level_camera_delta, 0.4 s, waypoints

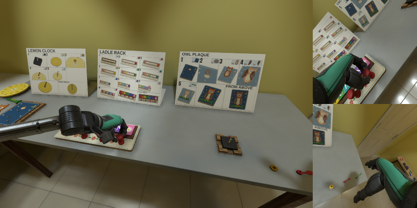R 474 223 182, 0 100 -1, 84 1 54, 96, tips 15 -12 123, 21 106 124, 4 106 125, -13 107 122, -28 104 102. L -166 434 322, -2 100 4, -52 2 -86, 18, tips 15 -31 123, 24 -65 125, 5 -62 123, -9 -41 57, -21 -40 52. Base. Head 11 32. Camera 493, -2 63 77, 100 3 0

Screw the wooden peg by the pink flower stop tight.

R500500500t500500500 L501501499499573502486t502476491i498515495m500509496r499499499l500499499 B500500500 E500500
